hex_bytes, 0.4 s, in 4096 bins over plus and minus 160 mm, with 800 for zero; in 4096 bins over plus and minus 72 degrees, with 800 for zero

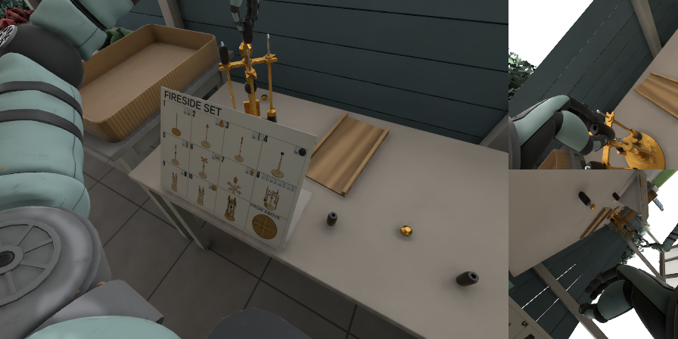R 572 368 11, 73 1 69, -69 5 72, 16, tips 13 25 105, 20 54 105, 6 53 105. L -38 214 565, 0 100 0, -60 -1 -80, 15, tips 13 -24 104, 18 -53 105, 4 -49 105. Base. Head 32 44. Camera 597, -7 79 61, 100 9 0

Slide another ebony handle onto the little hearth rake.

800800800800800800CE08008008008008008008008008007E27FB83E800800800FE97F483C8178017EB806800800800800800800800800
